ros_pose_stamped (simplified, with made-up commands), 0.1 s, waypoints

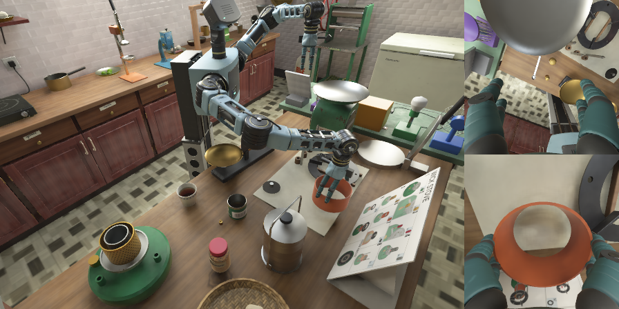R 583 -329 99, 0 0 -100, 54 84 0, 112, tips 19 -73 126, 19 76 125, -19 77 125, -19 -73 127. L 435 184 418, 0 0 -100, 0 -100 0, 112, tips 19 66 131, 19 -66 131, -19 -66 131, -19 66 131. Base. Camera 405 -1081 815, -23 76 -61, 97 25 -5
right_pose: {position: {x: 0.5829, y: -0.3291, z: 0.0989}, orientation: {x: -0.281, y: -0.960, z: -0.001, w: 0.001}}
right_gripper: {position: 0.1117}
right_thumb: {thumb_x: 0.0193, thumb_y: -0.0733, thumb_z: 0.1263}
right_index: {index_x: 0.0186, index_y: 0.0762, index_z: 0.1248}
right_middle: {middle_x: -0.0186, middle_y: 0.0765, middle_z: 0.1246}
right_ring: {ring_x: -0.0186, ring_y: -0.0731, ring_z: 0.1266}
left_pose: {position: {x: 0.4353, y: 0.1836, z: 0.4182}, orientation: {x: -1.000, y: 0.000, z: 0.001, w: 0.000}}
left_gripper: {position: 0.1117}
left_thumb: {thumb_x: 0.0186, thumb_y: 0.0661, thumb_z: 0.1310}
left_index: {index_x: 0.0186, index_y: -0.0661, index_z: 0.1310}
left_middle: {middle_x: -0.0186, middle_y: -0.0661, middle_z: 0.1310}
left_ring: {ring_x: -0.0186, ring_y: 0.0661, ring_z: 0.1310}
base: {forward: 0.0000, left: 0.0000, turn_left: 0.000}

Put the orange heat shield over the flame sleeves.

right_pose: {position: {x: 0.5405, y: -0.3467, z: 0.1482}, orientation: {x: -0.284, y: -0.959, z: 0.002, w: -0.004}}
right_thumb: {thumb_x: 0.0189, thumb_y: -0.0589, thumb_z: 0.1320}
right_index: {index_x: 0.0186, index_y: 0.0512, index_z: 0.1335}
right_middle: {middle_x: -0.0186, middle_y: 0.0505, middle_z: 0.1336}
right_ring: {ring_x: -0.0186, ring_y: -0.0485, ring_z: 0.1341}
left_pose: {position: {x: 0.4351, y: 0.1834, z: 0.4183}, orientation: {x: -1.000, y: 0.000, z: 0.000, w: 0.000}}
base: {forward: -0.0003, left: 0.0003, turn_left: 0.000}
